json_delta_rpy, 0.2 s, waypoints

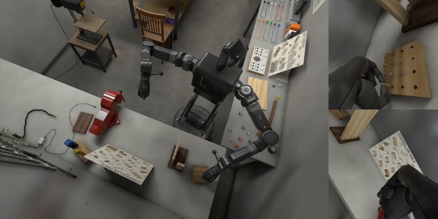R 399 -331 331, 10 -14 -98, 82 58 0, 0, tips 21 44 80, 18 47 124, 6 44 74, -10 40 66, -23 39 60. L 571 336 54, 20 19 -96, -86 50 -9, 0, tips 18 -36 106, 19 -53 107, 7 -44 69, -10 -40 61, -21 -39 55. Base. Camera 785 110 1380, -33 -24 -91, -57 82 -1

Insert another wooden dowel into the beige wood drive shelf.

{"right": {"position": {"x": 0.0, "y": -0.5, "z": -0.1}, "rotation": {"roll": 0.2, "pitch": -0.1, "yaw": 0.2}, "thumb": {"thumb_x": 0.6, "thumb_y": -0.6, "thumb_z": 0.3}, "index": {"index_x": -0.2, "index_y": 0.6, "index_z": 1.0}, "middle": {"middle_x": 0.0, "middle_y": 0.0, "middle_z": -0.1}, "ring": {"ring_x": 0.0, "ring_y": 0.0, "ring_z": -0.1}, "little": {"little_x": 0.2, "little_y": 0.2, "little_z": 0.4}}, "left": {"position": {"x": -5.5, "y": -17.0, "z": 34.2}, "rotation": {"roll": 0.0, "pitch": 0.0, "yaw": 0.6}, "thumb": {"thumb_x": 0.7, "thumb_y": -3.6, "thumb_z": -2.2}, "index": {"index_x": 0.6, "index_y": 1.9, "index_z": -1.2}, "middle": {"middle_x": 0.0, "middle_y": 0.0, "middle_z": -1.6}, "ring": {"ring_x": -0.1, "ring_y": -0.1, "ring_z": 0.3}, "little": {"little_x": 0.2, "little_y": -0.4, "little_z": -0.8}}, "base": {"forward": -0.2, "left": 0.1, "turn_left": 0.0}}
